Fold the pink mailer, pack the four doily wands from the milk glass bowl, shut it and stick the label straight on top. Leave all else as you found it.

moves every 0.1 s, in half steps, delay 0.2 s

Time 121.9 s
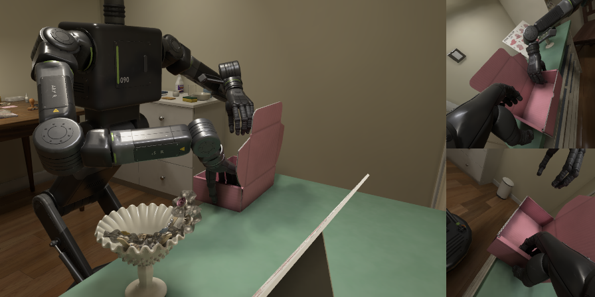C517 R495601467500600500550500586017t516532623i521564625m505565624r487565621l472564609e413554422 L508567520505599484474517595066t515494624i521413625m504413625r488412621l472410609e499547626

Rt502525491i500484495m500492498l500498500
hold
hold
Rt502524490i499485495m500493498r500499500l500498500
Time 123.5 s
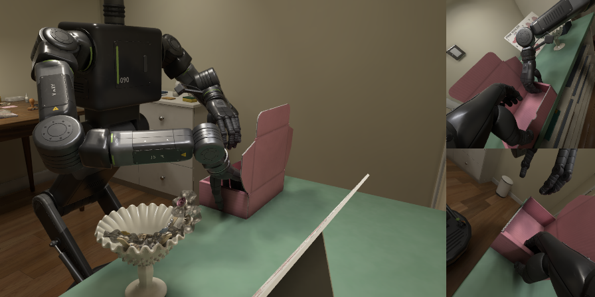C517 R499602457500600500551500586004t515540622i520559625m504559624r487561620l472558609e414553421 L495572496507598483457518589066t515494624i521413625m504413625r488412621l472410609e498568592

R502504485 L453532407497480499500e455520401
R500504493498502501500 L470544434497486499500
L491552466
L503552486
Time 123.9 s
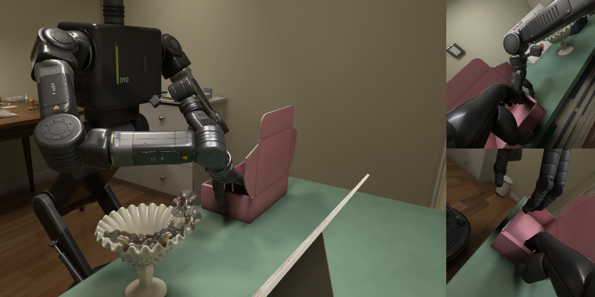C517 R500602451500600500551500586004t516540622i520559625m504559624r487561620l472558609e415552421 L484578473512598484443520580066t515494624i521413625m504413625r488412621l472410609e489575566

L511540496
L510526497
L508518498
Rt501520492i500484494m500491496 L503518498
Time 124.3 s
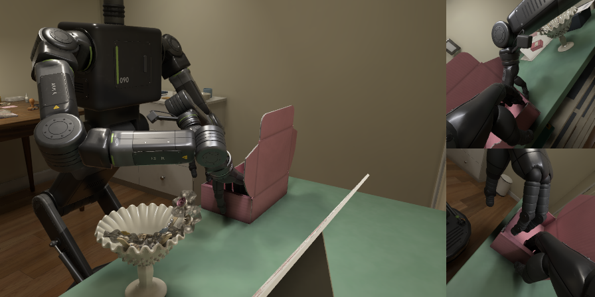C517 R500602451499600500551500586004t516540622i520559625m504559624r487561620l472558609e415552421 L484587469512598483442521578066t515494624i521413625m504413625r488412621l472410609e486577565

L501518502
L499522503
R499504498500500500500 L501522502i501500500
hold
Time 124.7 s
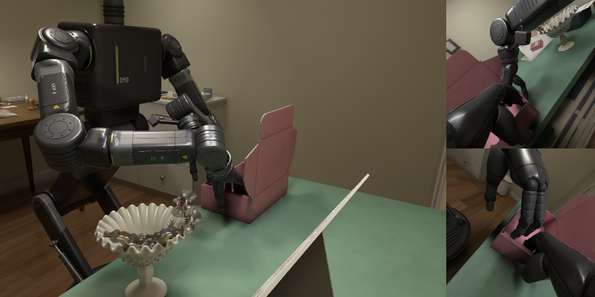C517 R500602451499600500551501586004t516540623i522558625m504558624r487561620l472558609e415552421 L484589468513597481442523578066t515494624i520412625m504413625r488412621l472410609e485577567

hold
Li501502501
L504518502
R500506500t500511496i499492497m500495498
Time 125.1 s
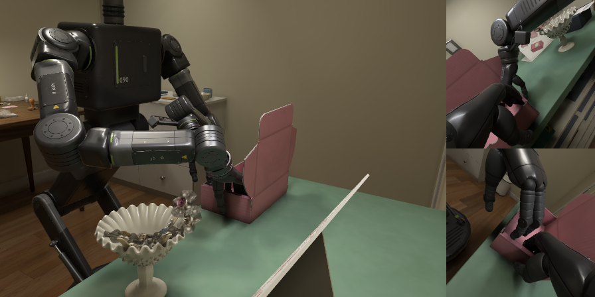C517 R500602451500600500551500586004t516539623i522558625m504558624r487561620l472557609e415552421 L484589468513597480442524578066t515494624i521411624m504413625r488412621l472410609e485578568

R503508501t500501500i500500501m500499500 Li501503501
R504510500t500499500i500501500m500501500r500501500l500501500
R507510500500502500500t500499500i500502500m500502500r500502500l500502500 Li501503501
R507508500t500499499i500502499m500503500r500503500l500503500 Li501504501
Rr500501500l500503500
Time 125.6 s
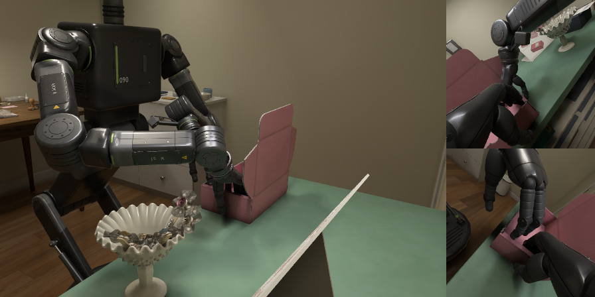C517 R500602451500600500551500586006t516538623i522559626m504558624r487561620l472557609e415552421 L484589468514597480442524578067t515494624i521411625m504413625r488412621l472410609e485578568

Ri500502500m500501500r500499500
Rm500499500r500497500
Ri500503501r500497500 Li500504501
hold
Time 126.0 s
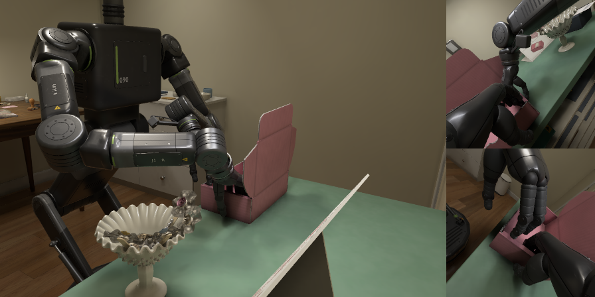C517 R501603451500600500552500585010t516535623i522560624m504561624r487564620l473560609e415552422 L484589468514597480442524578066t515494624i521412625m504413625r488412621l472410609e485578568

Li500505501
Ri501503501
Rt500497500i501507501m500503500r500503500l500503500
Rt499488501i500515501m500510501r500510501l499512500 L499508503
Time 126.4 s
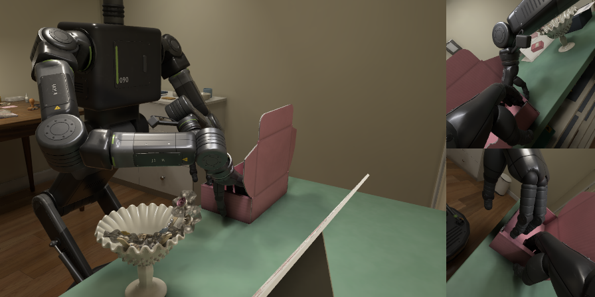C517 R501603451500600500552500585010t516535623i522560625m504560624r487560620l473561609e415552422 L484589468514597480442524578066t515494624i521412626m504413625r488412621l472410609e485578568

Rt499482501i500520500m500513501r500511501l499514501 L498496504
Rt499487501i499518500r500510501l500512500 L492474507i501505500e509490480
R500500500t500494501i498514500r500506501 L488452507
R498494501m500504500 L486440508503500501500i500500499
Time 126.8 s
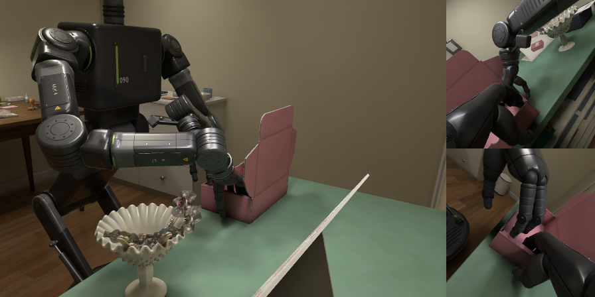C517 R501603451500600500552500585030t515525624i522571625m504569625r487569621l472571609e415552422 L484589469513597481442523578066t515494624i521412626m504413625r488412621l472410609e485578567

R499486503i499503500m500503501 L487448510i500497499
R499466503i500496501 L491466508i500496499
R499446503i501491501 L496484505i500497500
R498432501i501491500m500499500
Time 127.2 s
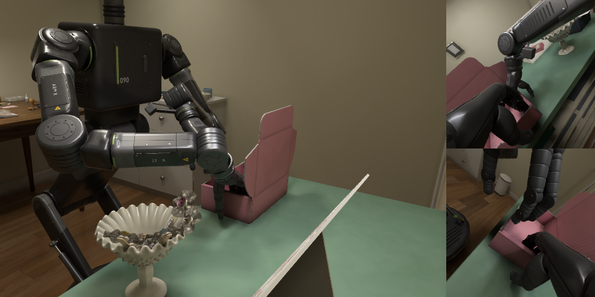C517 R501602451500600500552500585045t515519625i520584625m504575625r487574622l472577609e415552421 L482580470512598483442521578064t515494624i521415625m504413625r488412621l472410609e487576563

R497432499
R496438493e501470483
R492444486
R486458476
